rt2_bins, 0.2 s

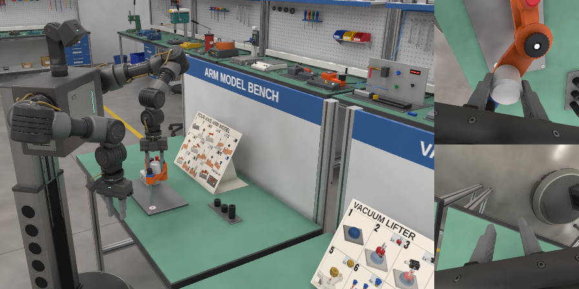R 411 -370 197, 0 0 -100, -98 22 0, 36. L 395 56 178, 3 -10 -99, 96 26 0, 44. Base. Camera 969 -1509 907, -18 92 -36, 98 19 0

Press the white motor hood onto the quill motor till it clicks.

0 128 128 128 128 128 128 172 128 127 129 128 128 128 177 128 128 128
